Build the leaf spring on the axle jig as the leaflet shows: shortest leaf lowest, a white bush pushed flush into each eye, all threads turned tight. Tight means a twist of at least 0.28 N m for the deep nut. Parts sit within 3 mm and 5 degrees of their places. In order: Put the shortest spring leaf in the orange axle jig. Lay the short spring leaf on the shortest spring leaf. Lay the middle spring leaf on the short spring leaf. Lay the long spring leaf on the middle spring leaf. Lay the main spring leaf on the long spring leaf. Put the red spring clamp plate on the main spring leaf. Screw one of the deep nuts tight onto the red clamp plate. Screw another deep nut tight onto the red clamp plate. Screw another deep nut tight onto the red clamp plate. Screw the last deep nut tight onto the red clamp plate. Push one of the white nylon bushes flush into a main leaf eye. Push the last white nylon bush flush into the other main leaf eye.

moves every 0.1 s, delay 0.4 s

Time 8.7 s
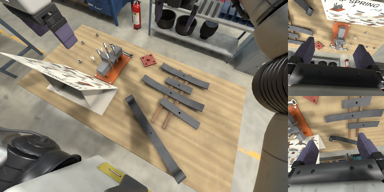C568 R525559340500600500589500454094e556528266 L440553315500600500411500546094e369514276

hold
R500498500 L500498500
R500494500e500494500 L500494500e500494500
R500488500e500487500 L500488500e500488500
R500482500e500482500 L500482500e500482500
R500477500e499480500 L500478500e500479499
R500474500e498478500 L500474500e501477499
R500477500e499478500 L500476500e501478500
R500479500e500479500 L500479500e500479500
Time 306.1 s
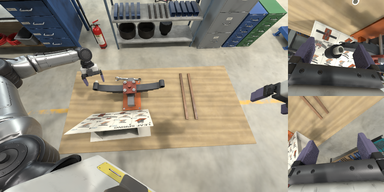C568 R617593280500600500589500454094e629544199 L420652335512587451590511542093e368580301

L505502491507462501500
L509502493506464499500
L510502495505467498500
L510503497503474497500
L507504499502482497500
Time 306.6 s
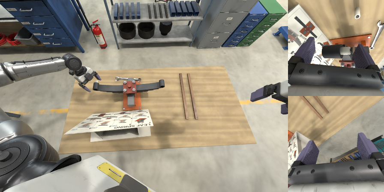C568 R617593280500600500589500454094e629544199 L419652330528595483535506593093e356571286

L504503499501491498500
hold
L500500500
hold
L500500500500500500460
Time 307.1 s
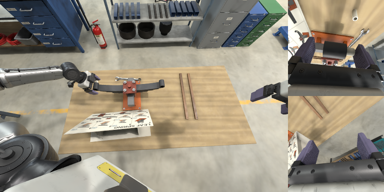C568 R617593280500600500589500454094e629544199 L423654328534594502496500600093e353569282

L500500500500500500460
L500500499500500500460
hold
L500500498500500501460
L500500499500500501460
L500500500500500500460
L500500500500500500460
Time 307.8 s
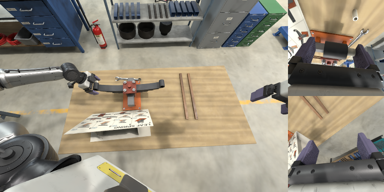C568 R617593280500600500589500454094e629544199 L424654328535594502495500600082e353569282

L500500500500500500460
L500500500500500500460
L500500500500500500490
L500500500500500500490
L500500500500500500490
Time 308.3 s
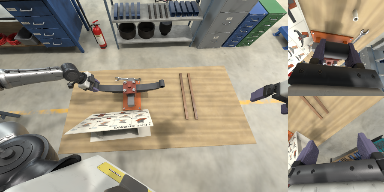C568 R617593280500600500589500454094e629544199 L424654328534594502495500600045e353569282

hold
hold
hold
hold
hold
L500500500500500500517
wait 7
L498494500
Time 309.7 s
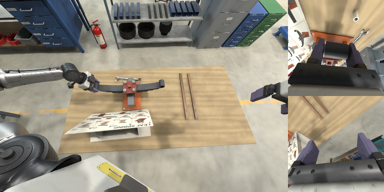C568 R617593280500600500589500454094e629544199 L424654328534594502495500600057e353569282

L494483500
L488469499496495499500e490491482
L484458498490487499500e488490478
L482451498483479499500e490491478
L482447498477472499500
L482450502474469500500
